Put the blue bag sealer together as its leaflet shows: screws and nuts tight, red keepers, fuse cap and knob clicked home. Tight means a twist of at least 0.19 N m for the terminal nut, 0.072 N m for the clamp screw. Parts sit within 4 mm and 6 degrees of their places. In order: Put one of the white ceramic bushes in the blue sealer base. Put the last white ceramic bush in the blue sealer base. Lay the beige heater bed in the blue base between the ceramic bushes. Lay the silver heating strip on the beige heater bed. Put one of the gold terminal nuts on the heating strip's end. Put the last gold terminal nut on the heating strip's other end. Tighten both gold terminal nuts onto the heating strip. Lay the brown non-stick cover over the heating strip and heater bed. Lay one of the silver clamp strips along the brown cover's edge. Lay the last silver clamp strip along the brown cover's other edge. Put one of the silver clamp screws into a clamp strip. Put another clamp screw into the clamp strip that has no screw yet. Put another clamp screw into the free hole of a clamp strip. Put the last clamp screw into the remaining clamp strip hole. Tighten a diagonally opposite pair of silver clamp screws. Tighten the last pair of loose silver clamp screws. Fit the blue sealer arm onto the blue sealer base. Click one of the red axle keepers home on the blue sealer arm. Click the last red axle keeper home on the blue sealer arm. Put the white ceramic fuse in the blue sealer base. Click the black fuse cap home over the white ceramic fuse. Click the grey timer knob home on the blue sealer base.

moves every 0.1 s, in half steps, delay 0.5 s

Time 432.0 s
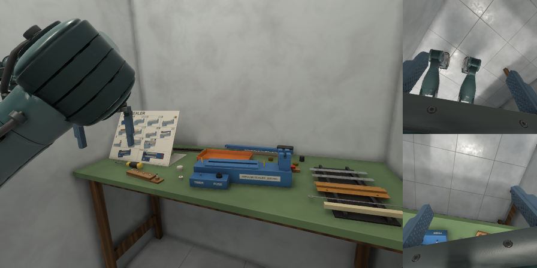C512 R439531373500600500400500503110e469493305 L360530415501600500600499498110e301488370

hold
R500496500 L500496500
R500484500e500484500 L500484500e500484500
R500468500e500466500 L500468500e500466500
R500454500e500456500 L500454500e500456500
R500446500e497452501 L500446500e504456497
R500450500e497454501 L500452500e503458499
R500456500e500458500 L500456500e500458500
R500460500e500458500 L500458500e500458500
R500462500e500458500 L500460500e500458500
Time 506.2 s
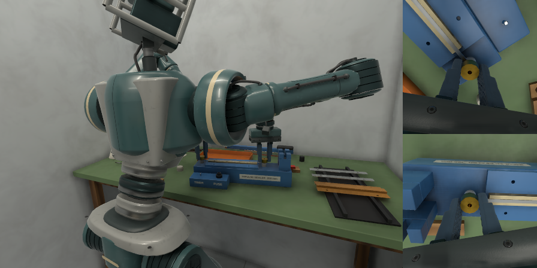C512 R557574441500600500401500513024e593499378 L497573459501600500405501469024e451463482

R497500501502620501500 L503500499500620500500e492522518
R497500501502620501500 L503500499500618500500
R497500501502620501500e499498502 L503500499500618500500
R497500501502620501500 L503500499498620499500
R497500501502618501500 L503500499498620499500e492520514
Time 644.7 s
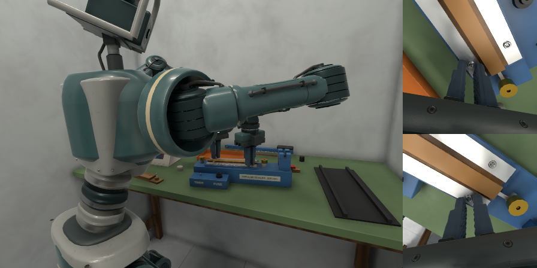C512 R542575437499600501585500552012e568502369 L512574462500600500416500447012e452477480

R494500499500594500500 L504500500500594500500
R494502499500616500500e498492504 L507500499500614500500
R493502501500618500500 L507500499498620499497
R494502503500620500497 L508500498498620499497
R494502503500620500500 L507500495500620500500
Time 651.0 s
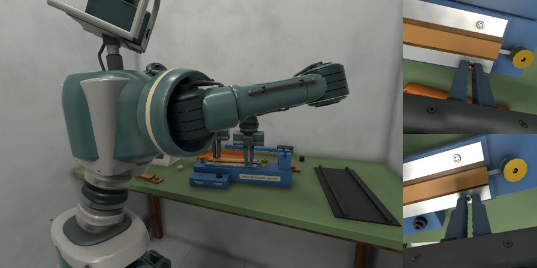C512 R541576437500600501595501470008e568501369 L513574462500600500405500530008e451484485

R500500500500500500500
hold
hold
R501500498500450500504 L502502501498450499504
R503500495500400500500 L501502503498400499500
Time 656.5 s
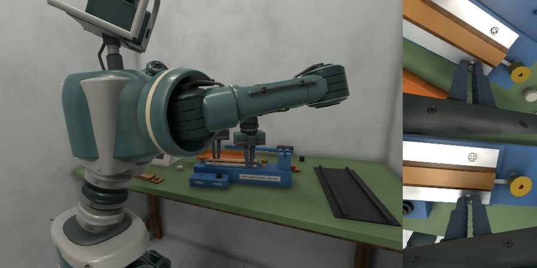C512 R542576437500600500600500502008e568502369 L512575462500600500400500497008e451481483

R499500502500526500500 L504500497499526497500
hold
hold
R501500498502450501504 L502500501500450500504
R505500496502400501500 L499500502500400500500
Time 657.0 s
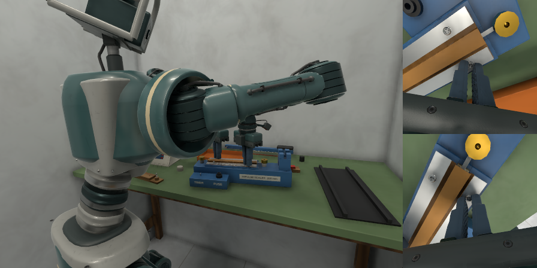C512 R540576438500600500543500409008e568500371 L513575462500600500457500590008e450488487

R505502496500382500500 L496500503500380500500
R505502496500382500500 L494500503500380500500
R506500497500382500500 L492500502500382500500e503468481
R507500499500380500500e500500500 L493500501500380500500
R506500501500380500500 L494500499502380501500
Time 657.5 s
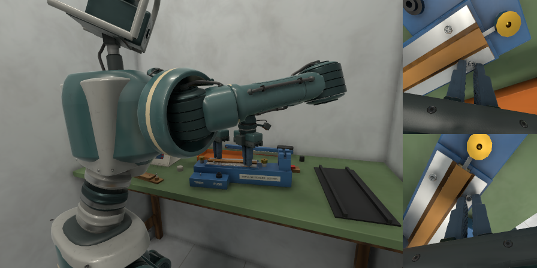C512 R540576438500600500551500414008e568500371 L514575462500600500449500586012e450488487

R506500501500388500500 L494500499502390501500
R504500500500430500500 L496500498500430500500
hold
hold
R500500500500500500500
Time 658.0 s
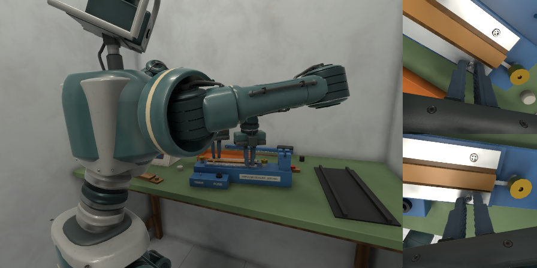C512 R542576437499600500598500518012e568502369 L512574462501600500402501481012e451480483

hold
R500500500500508500494 L500500500500508500494
R498500499500550500500 L502500501500548500500
R494500499500594500500e498494504 L505500503500594500500
R494500499500614500500 L506500501500616500500
R493500501500620500497 L507500499500620500500
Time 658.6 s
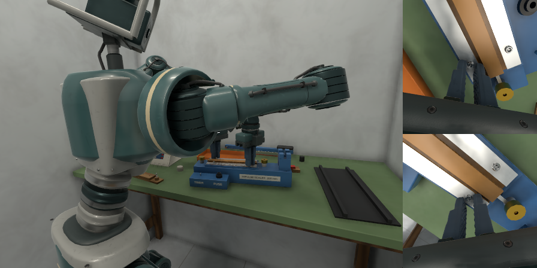C512 R543576437499600500583500557012e569503369 L512575462500600500418500443012e452477480

R495500502500620500500e498492504 L507500499498618499497
R495500504500620500500 L508500498498618499500
R495500504500620500500 L507500495498620499500
R497500505500610500500 L507500495500612500500
R498500504500570500500 L505500496499570497500
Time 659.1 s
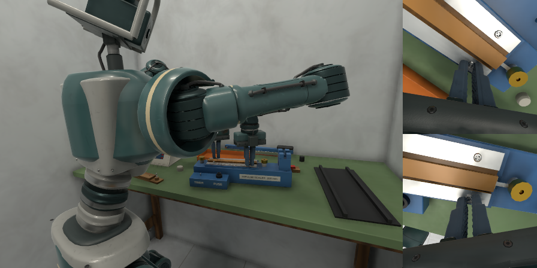C512 R542576437499600500600501503008e568502369 L512575462500600500400500497008e451481483

L504500497499526497500
hold
hold
R503500499500450500504 L502500501500448500504e505484491
R505500496500402500500 L501500503500400500500
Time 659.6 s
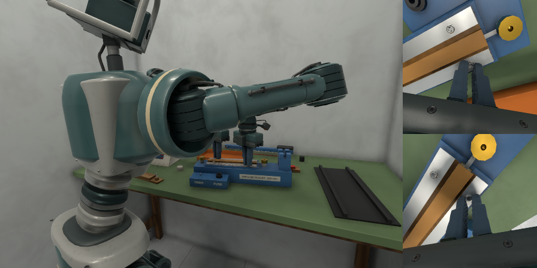C512 R540576438500600501548501412008e568501370 L513575462499600500451500587008e450489487

R506500497500384500500e501496494 L495500504501382498500
R505500496500380500500 L494500503501380498500
R504498497500380500500 L495500502500380500500
R505502498500380500500 L494500499500380500500
R508500502500380500500 L493500501500380500500e508468477
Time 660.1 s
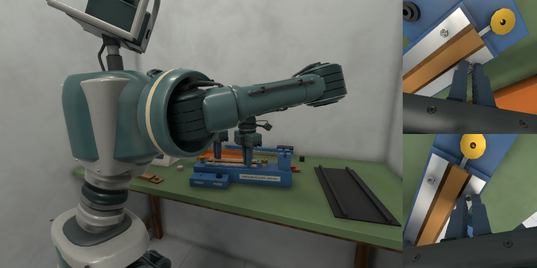C512 R540576438500600501542501409008e568501370 L513575461500600500458500591009e450488487

R506500501500388500500 L493500501500388500500
R504500500500430500500 L496500500500430500500
hold
L500500500500496500500
R500500500500500500500
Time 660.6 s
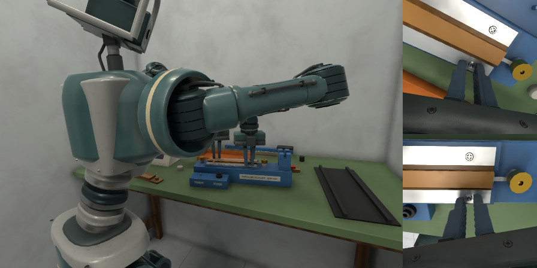C512 R542576437499600500600501506012e568502369 L512575462501600500400501493012e451482484

hold
hold
R496500500500550500494e499492502 L504500502500550500494
R494500499500600500500 L506500501500600500500
R493500501500618500500 L506500501500618500500
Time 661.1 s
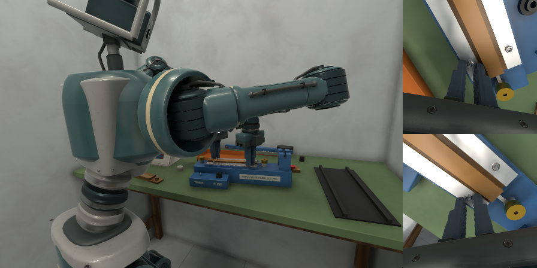C512 R543576437500600500583500556012e569503369 L511575462501600500418501442012e452477480

R493500501500618500500 L507500499500620500500
R494500503501618498497e498490504 L508500498500620500497
R495500504501620498500 L506500497498618499500
R495500504500620500500 L507500495498618499500
R497500505500610500500 L506500494498610499500
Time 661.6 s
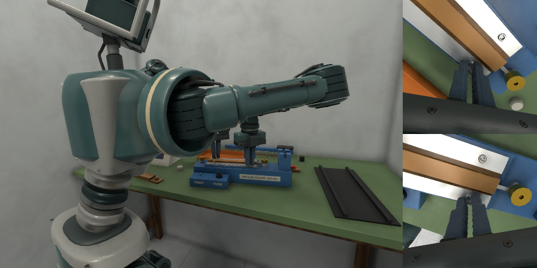C512 R542576437499600500599501513008e568502369 L512575462501600500401501486008e451480482

R498500504500570500500 L505500496500570500500
R501500503500526500500 L504500497500526500500
hold
hold
R503500499500450500504e500496496 L502500501499450497504e501482494
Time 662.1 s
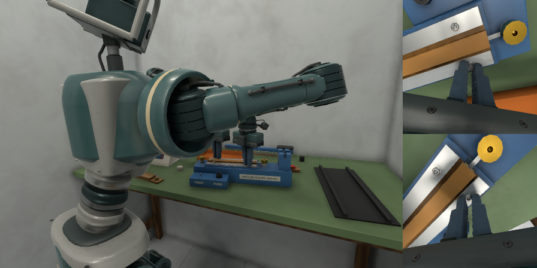C512 R540576438500600500556500417008e568501370 L513575462500600500443500582008e450488487

R505500496502400501500 L501500503499400497500
R506500494500382500500 L495500504500380500500
R505500496500382500500 L494500503500380500500
R504500497500380500500e501498494 L493500501500380500500
R505500498500380500500 L493500501500382500500
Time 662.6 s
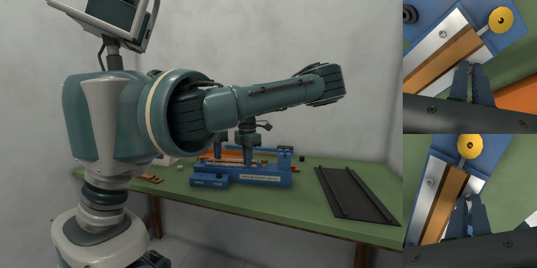C512 R540576438500600500542500409009e568501371 L514575462500600500458500591008e450490488

R506500501500380500500 L493500501502382501500e508468477
R505500503500390500500 L494500499502388501500
R504500502500430500500 L496500498500430500500
L498500499500476500500
R500500500500496500500
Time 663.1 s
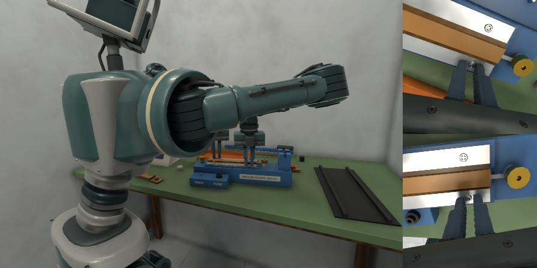C512 R542576437500600500600500495012e568502369 L512575462501600500400501503012e451483485

L500500500500500500500
hold
R500500500500510500494 L502500501500508500494
R498500499500550500500 L504500502500550500500
R495502497500594500500e499496502 L505500503497594501500
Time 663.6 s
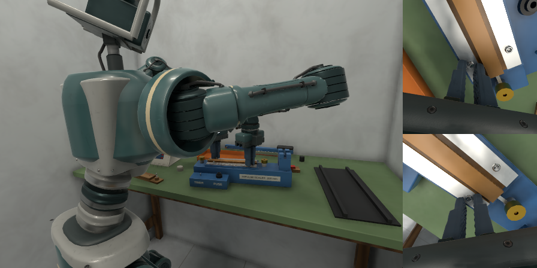C512 R543576438500600500583500556012e568502369 L511575462501600500418501443012e452478480

R494502499500614500500 L505500503499614502500
R494502499500618500497 L506500501500618500500
R495502502500620500500e499492502 L508500498499620497500
R494502503500620500500 L506500497498620499500
R495502504500618500500 L507500495500618500497e500520509
R495502504500610500500 L506500494500610500500e501518507
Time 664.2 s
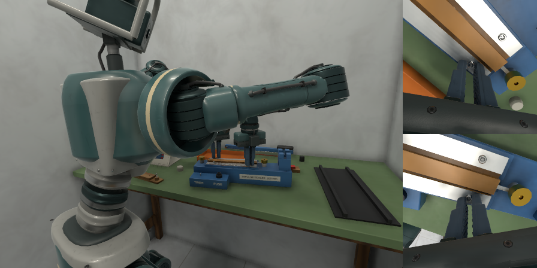C512 R542576437500600500599500513008e568502369 L512575462500600500401500486011e451481483

R498502504500570500500 L505500496498570499500e500510504
R499502502500526500500 L504500497498526499500
hold
hold
R501502498500450500504 L502500501501450498504
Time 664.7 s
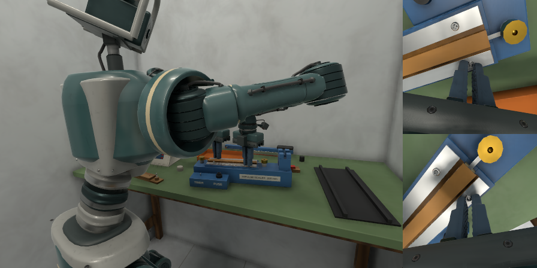C512 R540576438500600500557500418008e568501370 L513575462500600500443500582008e450488487

R503502495500400500500 L498500504501400498500
R505502496499380502500 L495502504500380500500
R506498497499380502500 L494500503500380500500
R505498498500382500500e501500494 L495500502500380500500e502470483
R505500498500380500500 L493500501500380500500
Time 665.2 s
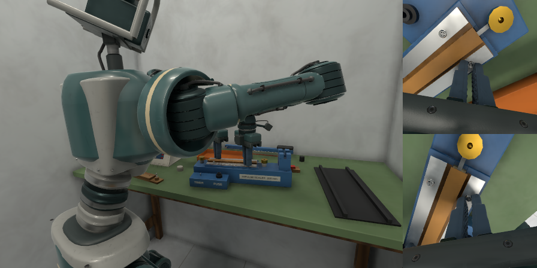C512 R540576438500600500541500409008e568500371 L514575462500600500458500591009e450489488

R506500501500380500500 L494500499500382500500
R506500501502390501500e500502500 L494500499502390501500
R504500500500430500500 L496500500502430501500
R502500501500474500500 L498500499500474500500
hold
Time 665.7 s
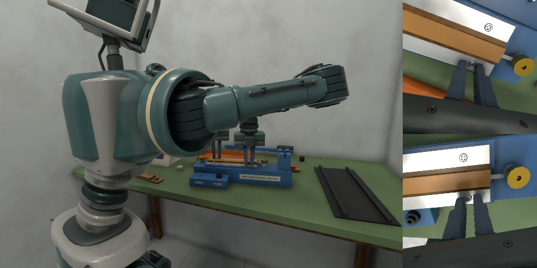C512 R542576437500600500600500495012e568502369 L513575462501600500400501503012e451483485

hold
R496500498500550500494 L502498501500550500494
R495500497500600500500 L506500501500600500500
R494500499500618500500 L506500501500618500500
R494500499500618500500e498492504 L507500499500620500500
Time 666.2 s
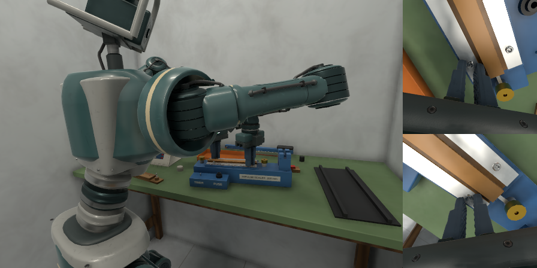C512 R543576437500600500582500557012e568502369 L512575462500600500418501442012e452478481

R495500502500618500500 L507500499498620499497
R494500503500620500497 L508500498498620499500
R495500504500620500500 L506500497500618500500
R495500504500612500500e497494510 L507500495500610500500
R498500504500570500500 L505500496498570499500
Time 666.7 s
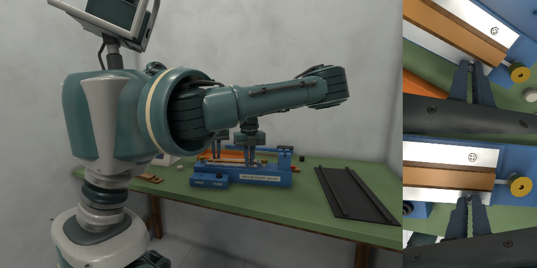C512 R542576437500600500600500491008e569503369 L512575462500600500400500508008e451482484

R499500502500526500500 L504500497499526497500
hold
hold
R502500496500450500504 L502500501498450499504
R503500495500400500500 L500500504499400497500e501476489
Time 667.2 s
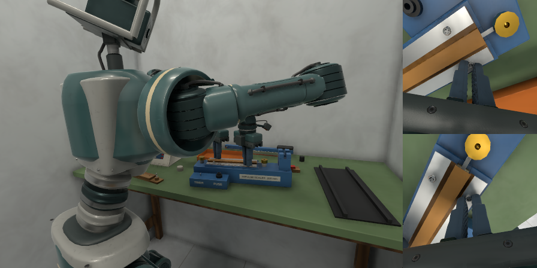C512 R540576438500600500542500409008e568501371 L513575462499600500456500590008e450489488

R505500496500382500500 L497500505501380498500
R505498496500382500500e500500496 L495500502500380500500
R505500498500380500500 L493500501500380500500
R507500499500380500500 L493500501500382500500
R507500499500380500500 L493500501499382502500
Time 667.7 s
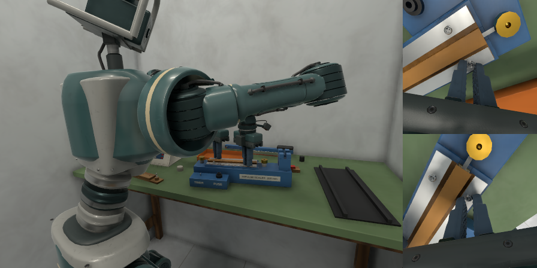C512 R540576438500600501559500420012e568501371 L514575462500600499440501580012e450489488

R506500501500390500500e500498500 L494500499499388502500
R504500502500430500500 L496500498502430501500
R502500501500474500500 L498500499502474501500
L500500500500496500500
hold
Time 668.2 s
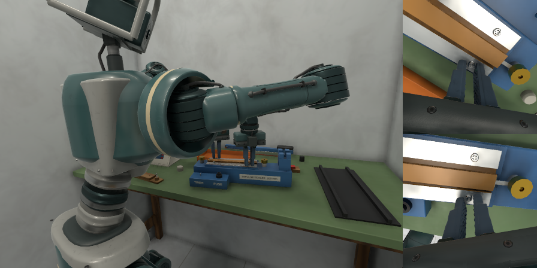C512 R542576437500600501598500518012e568502369 L512575462501600500402501482012e451482484

R500500500500508500494 L500500500500510500488
R498500499500550500500 L502500501500550500500
R494500499500594500500 L504500502500594500500
R494500499500616500500 L506500501498614499500
R493500501500618500497e499492502 L507500499498618499500
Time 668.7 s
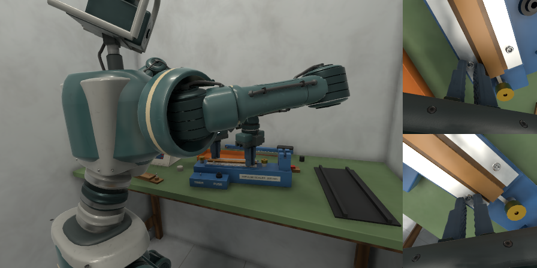C512 R543576437500600500582500557012e568502369 L512575462500600500418500442012e452478481

R495500502500618500500 L507500499500620500500e499522511
R495500504500620500500 L506500497500620500500
R495500504500620500500 L506500497500618500500
R497500505500610500500 L506500494498610499500
R498500504500570500500 L505500496498570499500
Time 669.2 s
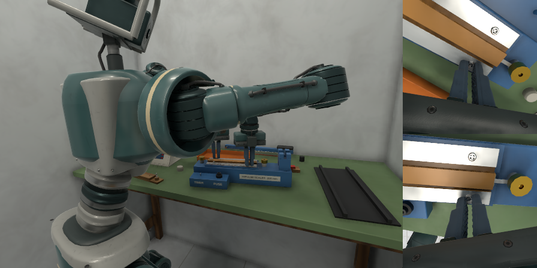C512 R542576437500600501600500491008e569502369 L512575462500600500400501508007e451483485

R501500503500526500500
hold
hold
R503500499500450500504e500496500 L502500501501452498510
R505500496500402500500 L498500504501402498504
